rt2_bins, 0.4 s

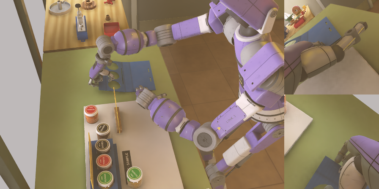R 601 -236 45, -39 2 -92, 92 -2 -39, 32, tips 16 16 107, 15 82 108, 6 44 75, -10 40 66. L 421 -127 -20, 2 -12 -99, 3 99 -12, 72, tips 109 -60 58, 27 -140 102, 4 -154 102, -15 -140 103. Base. Camera 584 834 1069, -11 -69 -72, -99 15 1

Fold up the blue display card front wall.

0 119 128 152 127 133 129 209 128 128 128 128 126 128 128 128 128 128 128 128 128 128 128 128 128 128 103 128 128 128 128 128 128 128 124 122 128 128 128 128 128 128
